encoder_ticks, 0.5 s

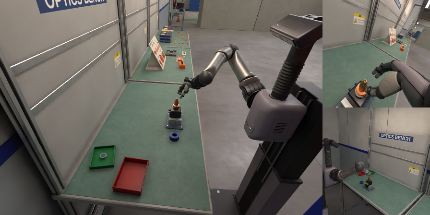R joints 153 55 39 134 74 91 -23, 446 -229 203, 47 7 -88, 15 -99 0, 32, tips 13 17 105, 20 62 105, 5 62 105, -8 34 56. Torso joints 784. Base. Camera 525 667 710, 3 -83 -56, -100 -5 3
3788,2672,2486,3571,2895,3081,1782,32,13,17,105,20,62,105,5,62,105,-8,34,56,784,0,0,2048

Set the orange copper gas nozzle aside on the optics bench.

3696,2635,2454,3553,2818,3026,1853,22,13,23,105,20,57,105,5,57,105,-8,34,56,784,0,0,2048
